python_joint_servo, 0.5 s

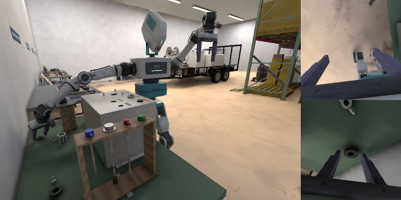R joints 55 81 -130 32 -62 51 -81, 44 -874 27, -46 -32 -83, 58 -82 0, 58. L joints 150 24 -130 72 -39 102 -147, 456 207 510, 0 0 -100, 0 -100 0, 128. Torso joints 323. Base. Camera 1153 -592 522, -85 45 -28, 47 88 -2
right.servo_j([0.956, 1.421, -2.264, 0.560, -1.080, 0.893, -1.422])
right.gripper.move(0.058)
left.servo_j([2.618, 0.427, -2.264, 1.249, -0.678, 1.779, -2.565])
left.gripper.move(0.128)
torso.move(0.323)
base.move(0.000, 0.000, 0.000)

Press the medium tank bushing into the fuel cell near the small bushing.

right.servo_j([0.955, 1.421, -2.264, 0.560, -1.079, 0.893, -1.423])
right.gripper.move(0.000)
